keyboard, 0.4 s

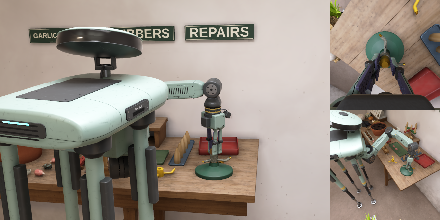R 166 618 1681, 0 100 0, -56 0 83, 26. Base. Camera 720, -1 26 97, 100 4 0

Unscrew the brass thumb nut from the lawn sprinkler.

> q45 x25
